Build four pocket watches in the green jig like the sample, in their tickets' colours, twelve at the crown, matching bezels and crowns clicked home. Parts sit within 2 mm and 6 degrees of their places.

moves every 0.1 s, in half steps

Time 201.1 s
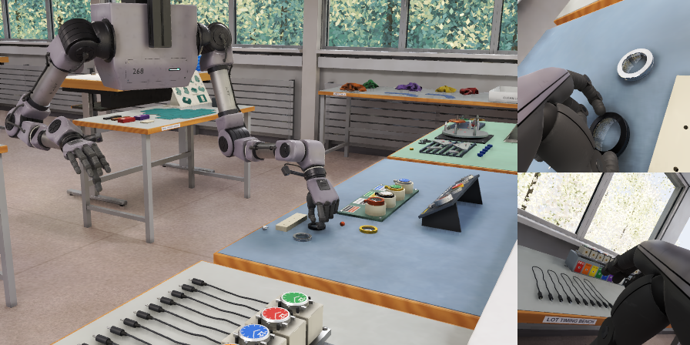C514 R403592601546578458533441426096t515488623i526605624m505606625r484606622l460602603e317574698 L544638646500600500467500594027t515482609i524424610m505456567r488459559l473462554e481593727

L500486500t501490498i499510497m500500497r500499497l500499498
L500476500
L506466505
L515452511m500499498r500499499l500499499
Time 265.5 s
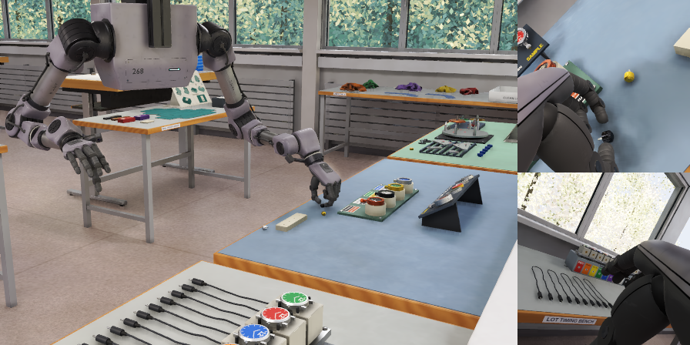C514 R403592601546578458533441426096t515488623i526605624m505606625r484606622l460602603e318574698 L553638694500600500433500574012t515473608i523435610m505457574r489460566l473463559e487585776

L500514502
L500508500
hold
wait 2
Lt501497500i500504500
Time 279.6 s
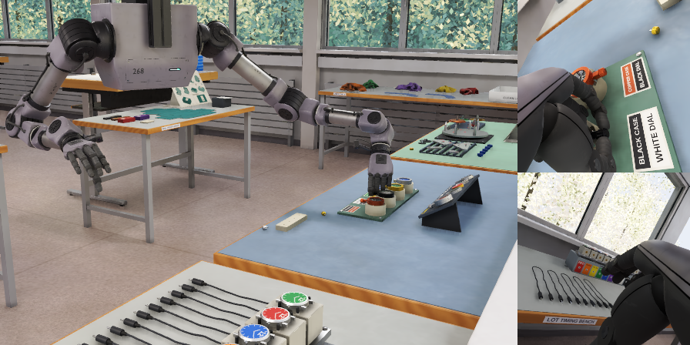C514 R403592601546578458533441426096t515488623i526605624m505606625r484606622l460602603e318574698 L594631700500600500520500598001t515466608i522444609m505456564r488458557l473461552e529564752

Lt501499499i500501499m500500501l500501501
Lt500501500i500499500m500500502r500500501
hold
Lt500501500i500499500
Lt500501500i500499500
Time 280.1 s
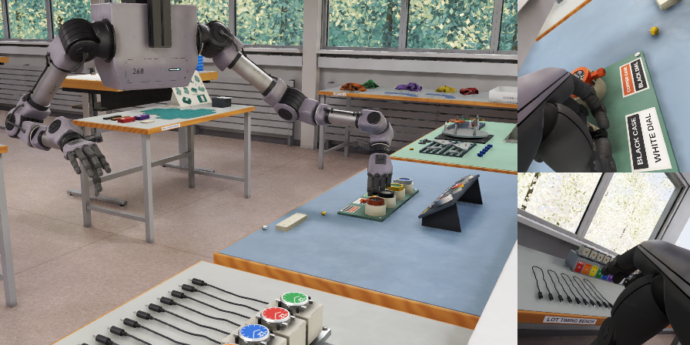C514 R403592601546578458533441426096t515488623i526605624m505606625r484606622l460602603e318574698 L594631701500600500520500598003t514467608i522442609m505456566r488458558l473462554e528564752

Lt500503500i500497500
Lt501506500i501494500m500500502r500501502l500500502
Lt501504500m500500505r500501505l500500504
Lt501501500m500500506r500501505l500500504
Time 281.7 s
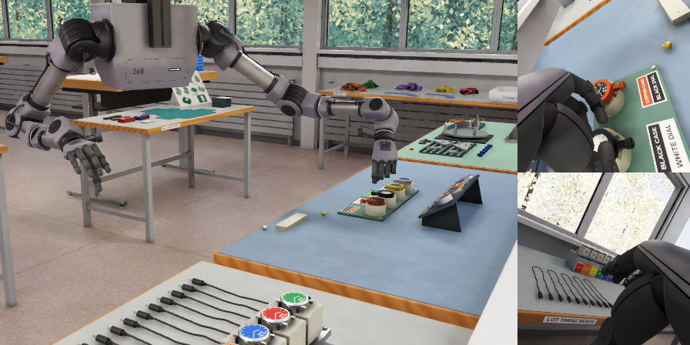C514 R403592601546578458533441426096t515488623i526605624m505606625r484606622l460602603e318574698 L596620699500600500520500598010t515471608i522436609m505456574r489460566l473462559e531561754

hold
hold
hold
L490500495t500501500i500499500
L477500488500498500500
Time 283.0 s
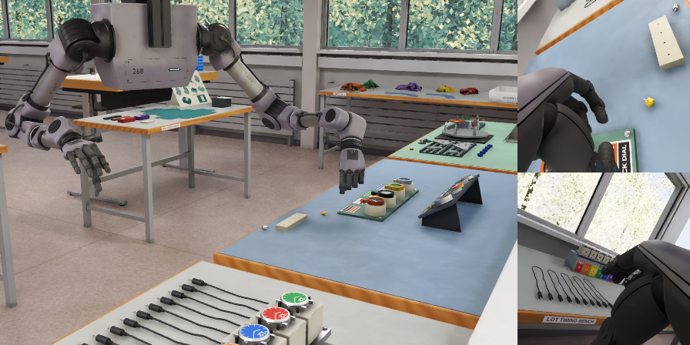C514 R402592601546578458533441426096t515488623i526605624m505606625r484606622l460602603e318574698 L567624681500600500512500599011t515472608i523435609m505456574r489460566l473462559e515575762

L487514493
L498504498
hold
hold
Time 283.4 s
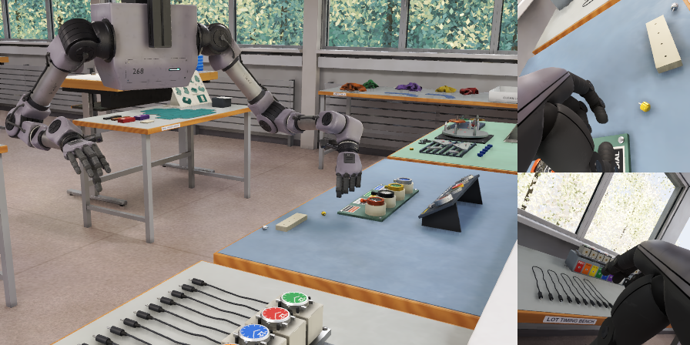C514 R403592601546578458533441426096t515488623i526605624m505606625r484606622l460602603e318574698 L566626680500600500512500599011t515472608i523435609m505456574r489460566l473462559e513577761

B500500499
B496497491
B490493477
B483488461
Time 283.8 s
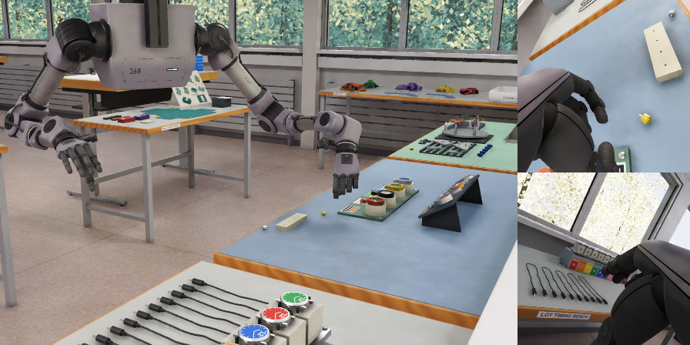C514 R394592602544578456530441425096t515488623i526605624m505606625r484606622l460602603e315574702 L561626674500600500517500599011t515472608i523435609m505456574r489460566l473462559e513577758

B476483448
B472481439
B469479433
B469479431
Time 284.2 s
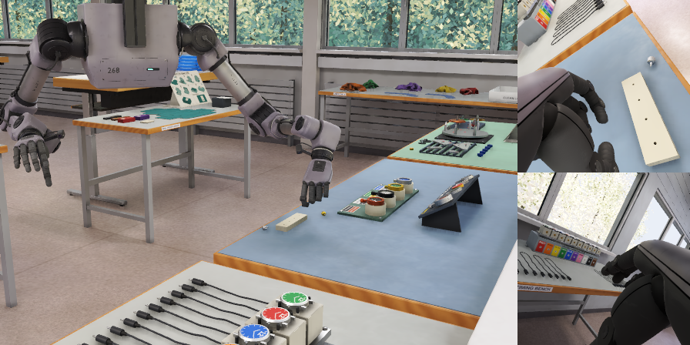C514 R359592613535578449515441421096t515488623i526605624m505606625r484606622l460602603e300574724 L536626653500600500535500594011t515472608i523435609m505456574r489460566l473462559e505577745

B470480434
B474483442
B478486452
B485490467
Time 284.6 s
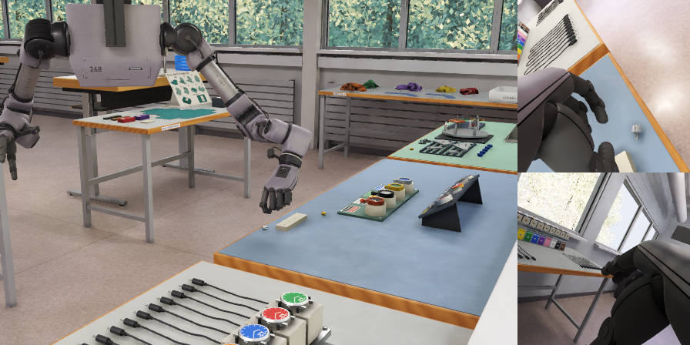C514 R332592627527578444503441419096t515488623i526605624m505606625r484606622l460602603e290574750 L513626639500600500549500587011t515472608i523435609m505456574r489460566l473462559e495577733

B493495484
hold
hold
hold
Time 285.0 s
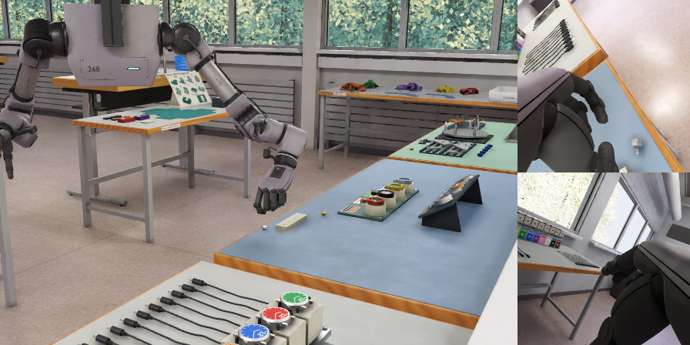C514 R328592630525578443501441419096t515488623i526605624m505606625r484606622l460602603e289574754 L509626637500600500551500586011t515472608i523435609m505456574r489460566l473462559e494577731

hold
hold
hold
L500500500500492500500
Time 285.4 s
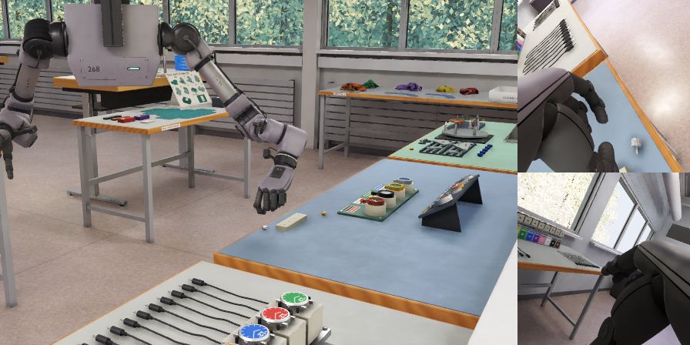C514 R328592630525578443501441419096t515488623i526605624m505606625r484606622l460602603e289574754 L509626637500600500550500586011t515472608i523435609m505456574r489460566l473462559e494577731

L498500502500482500500
L496500504500464500500
L498500504500448500500
L495500506500436500500
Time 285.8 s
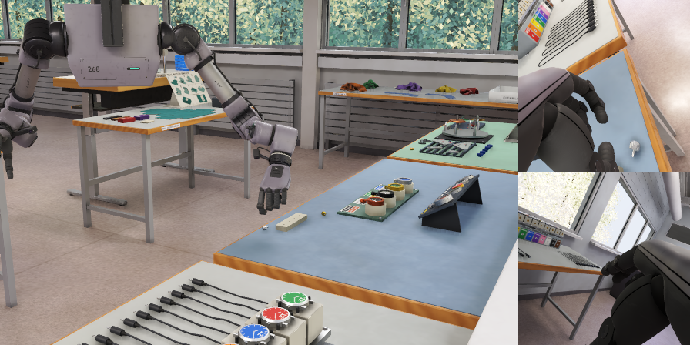C514 R328592630525578443501441419096t515488623i526605624m505606625r484606622l460602603e289574754 L509626638500600500528500596011t515472608i523435609m505456574r489460566l473462559e491579737

L495500506500428500500
L493502505500424500500
L493504505500422498500
L495514506500422498500
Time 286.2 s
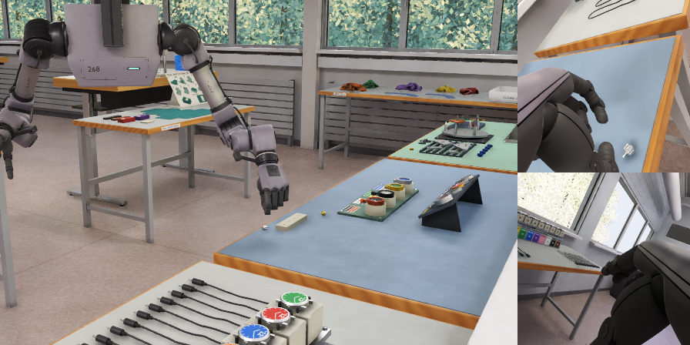C514 R328592630525578443501441419096t515488623i526605624m505606625r484606622l460602603e289574754 L508627639500600500465500594011t515472608i523435609m505456574r489460566l473462559e479586740

L495528508500422498500
L495534506500430498500
L496534504500442500500
L498534502500458500500
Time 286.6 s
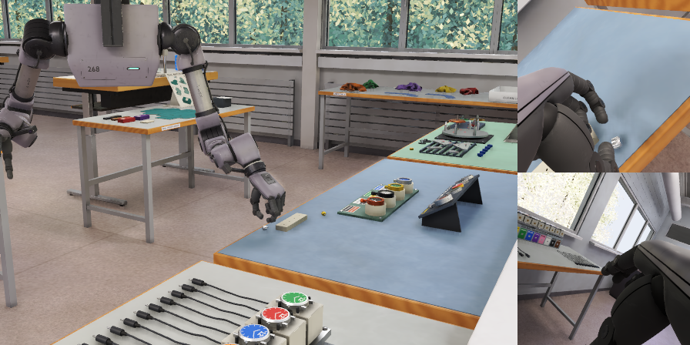C514 R327592630525578443501441419096t515488623i526605624m505606625r484606622l460602603e289574754 L507634640499600499425500567011t515472608i523435609m505456574r489460566l473462559e463593734

L498534502502474498500
L498528502
L498520500
L502512500500500500500
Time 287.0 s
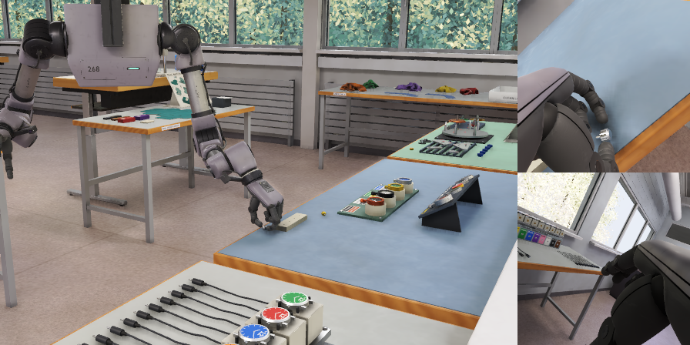C514 R328592630525578443501441419096t515488623i526605624m505606625r484606622l460602603e289574754 L506639640500600500421500561011t515472608i523435609m505456574r489460566l473462559e458594732

L502508500
L500504500
hold
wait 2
Lt500496500i500503500
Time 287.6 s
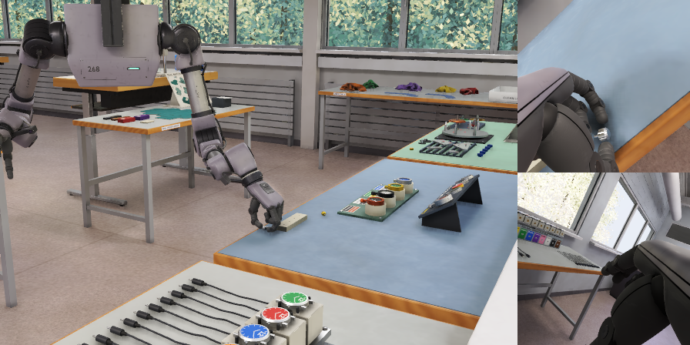C514 R328592630525578443501441419096t515488623i526605624m505606625r484606622l460602603e289574754 L507640640500600500421500561011t515472608i523435609m505456574r489460566l473462559e458594732

Lt500495500i499505500
hold
Lt500497500i500505500
Li500505500
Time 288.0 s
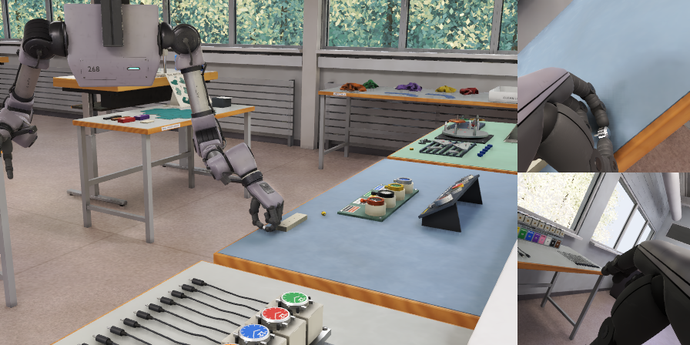C514 R328592630525578443501441419096t515488623i526605624m505606625r484606622l460602603e289574754 L506640640500600500421500561004t515468608i522440609m505456574r489460566l473462559e458594732

Lt500498500i500505500
Lt500501500i500501500
Lt501498499i500502498m500500499r500500499l500500499
Lt501495498i500504497m500500497r500500497l500500497
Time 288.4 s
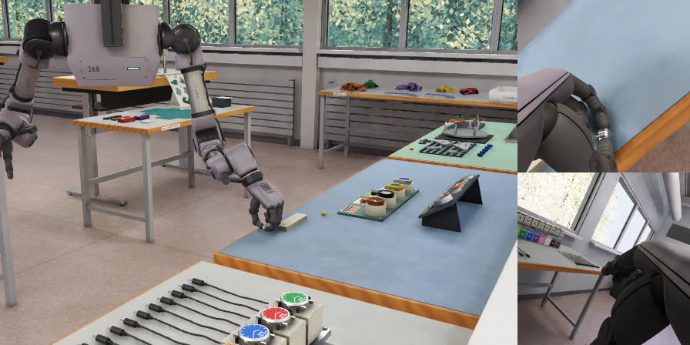C514 R328592630525578443501441419096t515488623i526605624m505606625r484606622l460602603e289574754 L507640640500600500421500561003t515467608i522443610m505456574r489460566l473462559e458594732

Lt501494497i500505497
Lt501493497i500506497m500500497r500500497l500500498
Lm500500497r500500497l500500498
Lt501494498m500500497l500500498
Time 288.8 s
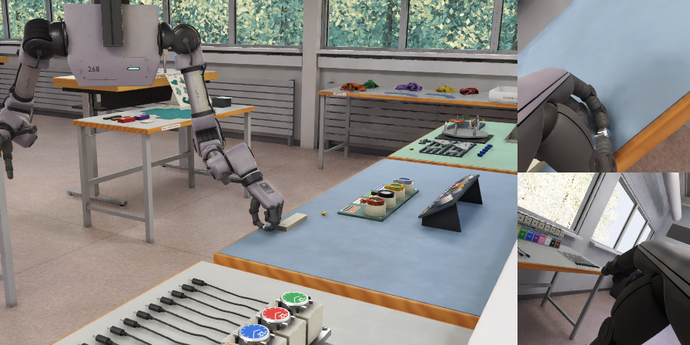C514 R328592630525578443501441419096t515488623i526605624m505606625r484606622l460602603e289574754 L507640640500600500421500561001t515466607i522444609m505456570r489460562l473462556e458594732

Lm500500497r500500497l500500498
Lm500500497l500499498
L500498500t501495498i500505498m500500497r500499497l500499498
L500494500t501496498m500500497l500499498
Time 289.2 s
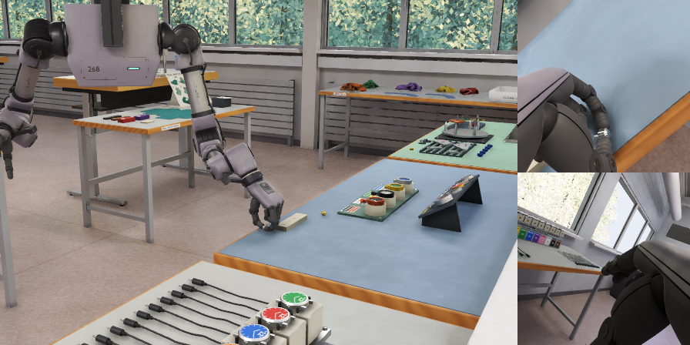C514 R328592630525578443501441419096t515488623i526605624m505606625r484606622l460602603e289574754 L506640640500600500421500561001t515466608i522444609m505456566r488460558l473462553e458594732

L500486500t501497499i500504499
L500476500m500499498r500498499l500499499
L504464498500504500500i500503498m500499500
L512452499500512500500i500503498r500499500l500499500
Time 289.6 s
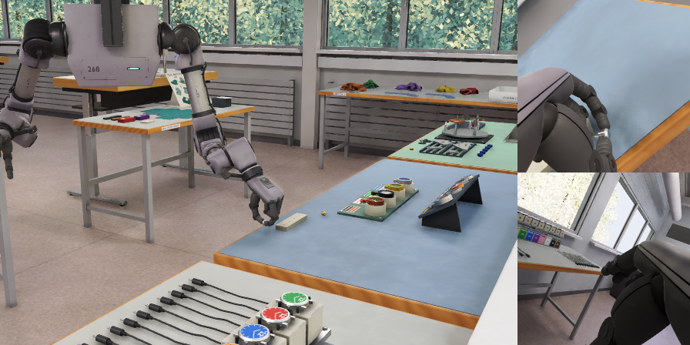C514 R327592630525578443501441419096t515488623i526605624m505606625r484606622l460602603e289574754 L507635640500600500421500562001t515466608i522444610m505455564r488457556l472461551e460594732

L524446498500524500500m500500501r500500501l500500501
L539446496500538500500
L549458495500552500500m500500501r500501501
L557476493500562500500
